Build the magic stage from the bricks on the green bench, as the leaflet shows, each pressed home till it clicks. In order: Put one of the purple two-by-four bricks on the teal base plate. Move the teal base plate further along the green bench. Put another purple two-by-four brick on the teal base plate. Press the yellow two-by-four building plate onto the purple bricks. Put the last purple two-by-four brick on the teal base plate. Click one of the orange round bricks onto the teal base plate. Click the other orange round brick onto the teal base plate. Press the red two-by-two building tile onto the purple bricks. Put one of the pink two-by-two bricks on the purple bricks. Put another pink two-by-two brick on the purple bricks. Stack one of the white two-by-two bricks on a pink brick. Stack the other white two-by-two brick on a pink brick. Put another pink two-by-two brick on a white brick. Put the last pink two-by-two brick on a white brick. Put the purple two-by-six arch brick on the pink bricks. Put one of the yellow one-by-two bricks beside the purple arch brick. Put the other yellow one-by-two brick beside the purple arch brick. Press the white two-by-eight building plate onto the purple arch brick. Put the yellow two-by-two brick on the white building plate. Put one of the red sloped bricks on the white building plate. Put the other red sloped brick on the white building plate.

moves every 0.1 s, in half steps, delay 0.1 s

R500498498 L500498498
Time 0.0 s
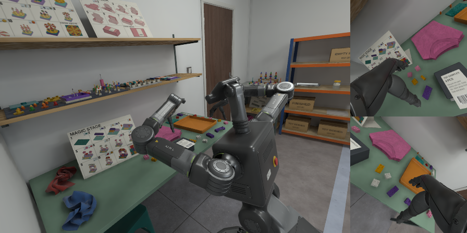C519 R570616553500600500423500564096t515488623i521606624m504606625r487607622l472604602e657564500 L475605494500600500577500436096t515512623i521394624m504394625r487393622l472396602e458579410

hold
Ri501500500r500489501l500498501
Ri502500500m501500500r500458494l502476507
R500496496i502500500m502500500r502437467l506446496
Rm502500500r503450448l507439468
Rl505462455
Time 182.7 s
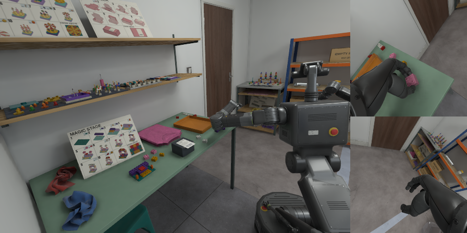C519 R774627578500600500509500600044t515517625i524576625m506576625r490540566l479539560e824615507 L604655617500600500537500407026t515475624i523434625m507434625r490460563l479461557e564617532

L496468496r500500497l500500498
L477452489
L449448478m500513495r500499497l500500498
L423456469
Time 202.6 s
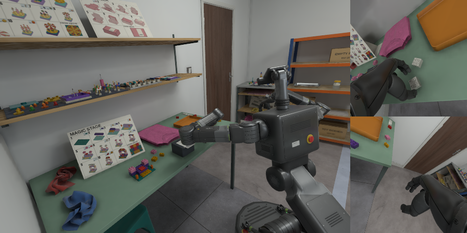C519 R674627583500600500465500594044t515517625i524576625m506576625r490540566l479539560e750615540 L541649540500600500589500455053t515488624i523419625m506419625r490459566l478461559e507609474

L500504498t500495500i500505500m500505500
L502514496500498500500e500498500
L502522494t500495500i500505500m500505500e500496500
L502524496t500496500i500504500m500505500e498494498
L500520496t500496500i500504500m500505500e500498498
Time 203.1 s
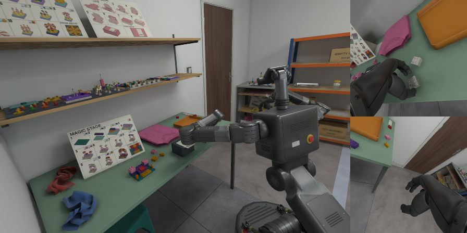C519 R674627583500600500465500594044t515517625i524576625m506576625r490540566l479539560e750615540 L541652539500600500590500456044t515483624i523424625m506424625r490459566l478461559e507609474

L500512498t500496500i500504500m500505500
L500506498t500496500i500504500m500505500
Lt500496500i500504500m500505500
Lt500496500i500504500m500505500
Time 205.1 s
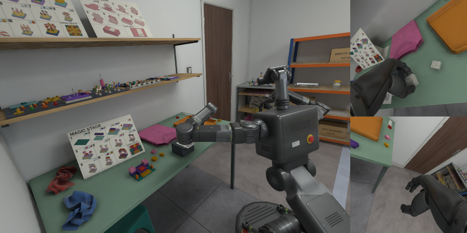C519 R674627583500600500465500594044t515517625i524576625m506576625r490540566l479539560e750615540 L526634529500600500587500452026t515475624i524434625m506434625r491460558l479459553e502598453

L405496436500506500500
L405496434500508500500r500498499
L405496432500508502500
L405498434500506502500
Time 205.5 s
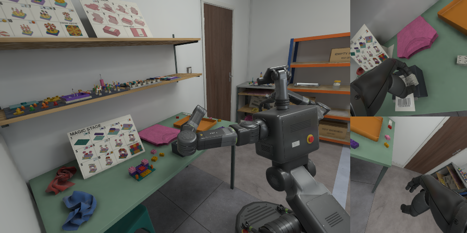C519 R674627583500600500465500594044t515517625i524576625m506576625r490540566l479539560e750615540 L507633517500600499585499447026t515475624i524434625m506434625r490458556l478458551e504598429

L407498436500506502500
L407498436500506500500
L405498434500506500500
L405498434500506500500e526504453
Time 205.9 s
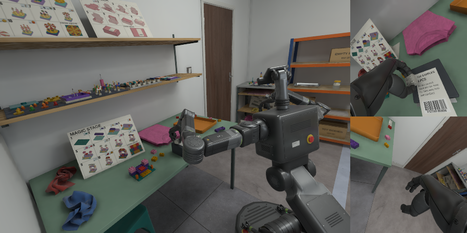C519 R674627583500600500465500594044t515517625i524576625m506576625r490540566l479539560e750615540 L487633504500600499582500443026t515475624i524434625m506434625r490457556l478458551e511598412

L405498436500506502500
L405498436500506502500
L405498436500506502500
L407496436500506500500
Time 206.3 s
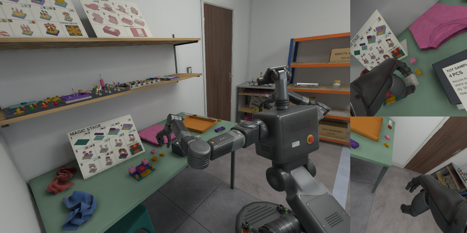C519 R674627583500600500465500594044t515517625i524576625m506576625r490540566l479539560e750615540 L468633491500600499580500440026t515475624i524434625m506434625r490457556l478458551e515598404

L407498436500506500500e504506494
L407498436500508502500e496508504
L407498436500508502500e493506512
L407498436500506502500
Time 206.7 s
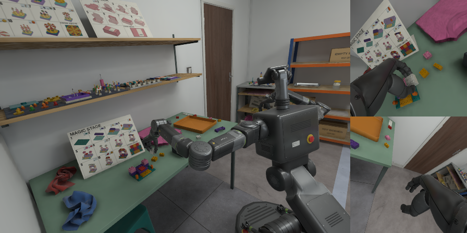C519 R674627583500600500465500594044t515517625i524576625m506576625r490540566l479539560e750615539 L449633479500600499577500436026t515475624i524434625m506434625r490457556l478458551e515599403

L405498436500506502500
L407500440500506502500
L415506442500506502500
L436518455
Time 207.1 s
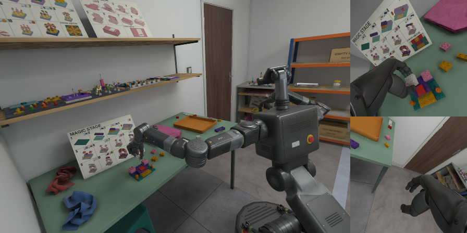C519 R674627583500600500465500594044t515517625i524576625m506576625r490540566l479539560e750615540 L429634466500600500574500433026t515475624i524434625m506434625r490457556l478458551e512599410

L459528470498504502500
L481530487
L494526494
L500514498t503475492i498512496
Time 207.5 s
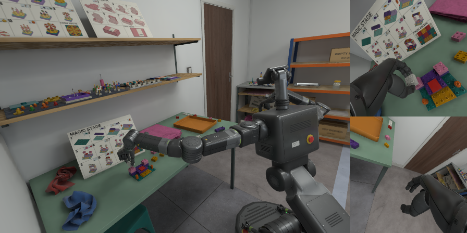C519 R674627583500600500465500594044t515517625i524576625m506576625r490540566l479539560e750615540 L419639459500600499572500431026t515475624i524434625m506434625r490457556l478458551e508599417

L502504498
hold
hold
hold
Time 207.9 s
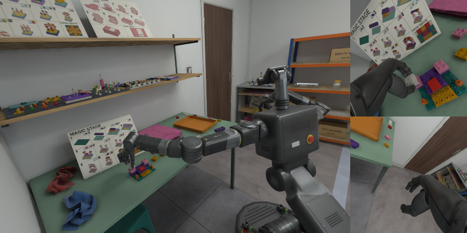C519 R674627583500600500465500594044t515517625i524576625m506576625r490540566l479539560e750615540 L419641459499600499572500431026t516475624i524434625m506434625r490457556l478458551e508599417

hold
L504496504
hold
hold
hold
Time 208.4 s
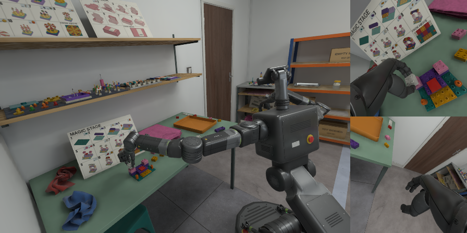C519 R674627583500600500465500594044t515517625i524576625m506576625r490540566l479539560e750615540 L420641460499600499572500431026t516475624i524434625m506434625r490457556l478458551e508599417

hold
L502500500500502498500
L504504500
L502508500
L502508500
L502506500
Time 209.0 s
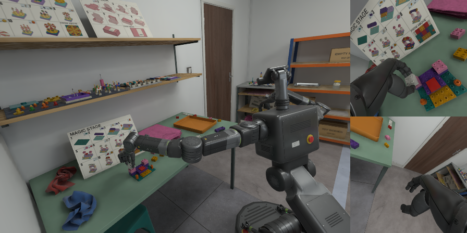C519 R674627583500600500465500594044t515517625i524576625m506576625r490540566l479539560e750615540 L420642460500600499571499430026t516475624i524434625m506434625r490457556l478458551e508599417

L502508500
L502512498
L502516500
L502518500500500500500
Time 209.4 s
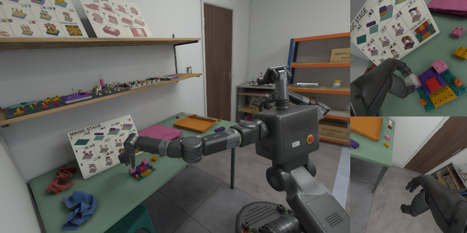C519 R674627583500600500465500594044t515517625i524576625m506576625r490540566l479539560e750615540 L420644460500600500571500430026t516475624i524434625m506434625r490457556l478458551e508599417

hold
Lt502475492m499511497
L502506500
L502498498
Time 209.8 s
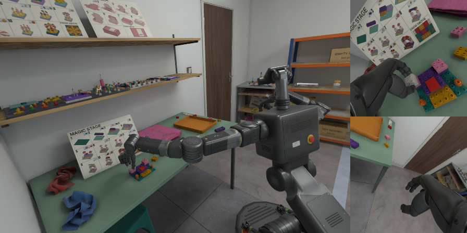C519 R674627583500600500465500594044t515517625i524576625m506576625r490540566l479539560e750615540 L420644460499600500572501430026t515475624i523434625m506434625r490457556l478458551e508599417

hold
hold
hold
L502498500t501481495i499509498m500509497
Lt500494499i500503499m500503499
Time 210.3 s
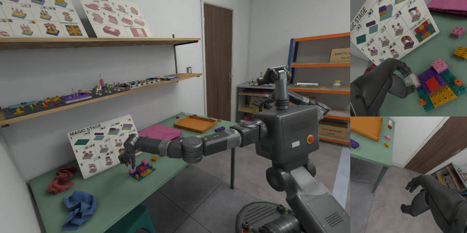C519 R674627583500600500465500594044t515517625i524576625m506576625r490540566l479539560e750615540 L420644460500600500571500430026t515475624i523433625m506434626r490457556l478458551e508599416

Lt500501500i500499500m500499500
L502494500t500501500i500499500m500499500
L504474502t500501500i500498500m500498500
L510452510500502500500t500502500i500498500m500498500
L535442530500506500500t500505500i500495500m500493500r500501501l500501501
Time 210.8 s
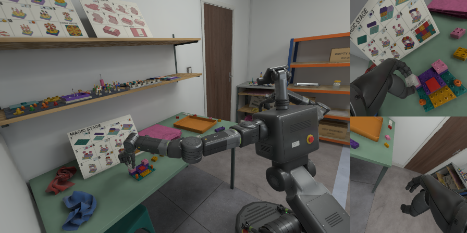C519 R674627583500600500465500594044t515517625i524576625m506576625r490540566l479539560e750615540 L420642460500600499571500430031t515477624i524431625m506431626r490457556l478458551e508599416

L560448551500510500500t500510500i500489501m500488500r500501502
L579466566500512500500r500502506l501502505
L585484572500512500500i500494500r500501504l501501504e515506469
L587494574500512500500r500501503l501502504
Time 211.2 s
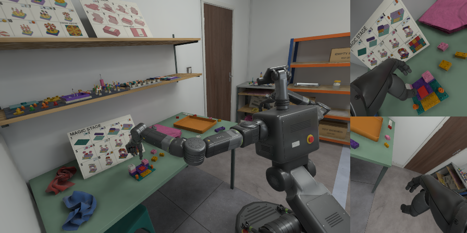C519 R674627583500600500465500594044t515517625i524576625m506576625r490540566l479539560e750615540 L432633470499600499567500425051t515486624i524421626m506420626r490459560l478460554e511598412

L588498576502512498500r500500502l501502503
L590498578500514498500
L588498576500514498500r500500502l500500502
L588496576500512500500r500500502
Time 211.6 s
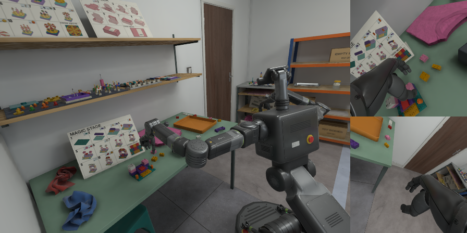C519 R674627583500600500465500594044t515517625i524576625m506576625r490540566l479539560e750615540 L449633486499600499560500420053t515487624i524420625m506419626r490459563l479462558e513599408

L588498576502512500500r500500502
L588498576502512498500r500500502l500499501
L588498576500512498500r500500502
L588498576500512500500
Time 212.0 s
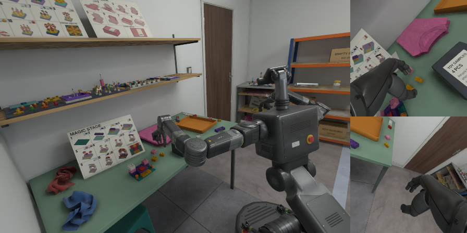C519 R674627583500600500465500594044t515517625i524576625m506576625r490540566l479539560e750615540 L467633501500600500553500415053t515487624i524420625m506419626r490460565l479461559e512598410

L588498576500512500500
L588498576500514500500
L588498576500514500500
L587498574500512498500
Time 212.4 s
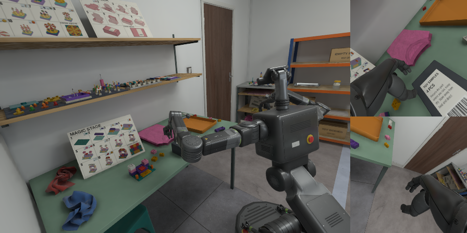C519 R674627583500600500465500594044t515517625i524576625m506576625r490540566l479539560e750615540 L484633516499600499545500411053t515487624i524420625m506419626r490460566l479461559e508598417

L587496574502512498500
L588496576502512500500e479500569
L585498574500512500500e483498575
L588498576500512500500e486494583
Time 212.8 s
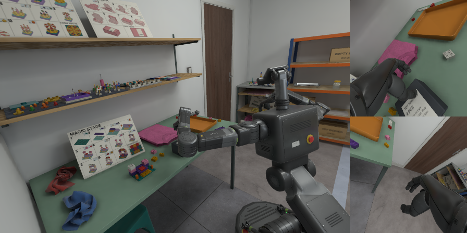C519 R674627583500600500465500594044t515517625i524576625m506576625r490540566l479539560e750615540 L501633531500600500538500407053t515487624i524420625m506419626r490460566l479461559e504599429

L587502574500512500500
L587504574502514500500
L585512572502514500500
L579530566500512500500
